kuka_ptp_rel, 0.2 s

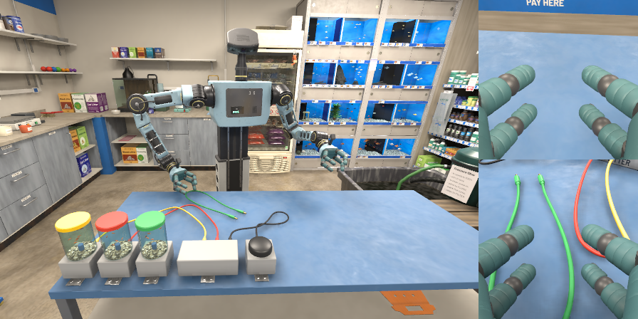R joints -47 90 -39 114 74 59 67, 276 -320 919, 84 43 -33, 45 -89 0, 36, tips 19 -26 131, 19 26 131, -19 28 131, -19 -28 131. L joints -26 28 13 125 42 -30 79, 497 307 1044, 93 -20 -32, -21 -98 0, 36, tips 19 26 131, 19 -26 131, -19 -26 131, -19 26 131. Torso joints 821. Base. Camera 1227 -386 1411, -89 29 -35, 30 95 1

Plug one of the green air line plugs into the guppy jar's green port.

R: PTP_REL {A1 2.17, A2 3.19, A3 1.49, A4 6.47, A5 5.33, A6 -2.91, A7 -4.71}
R: GRIP(36.3)
L: GRIP(35.6)
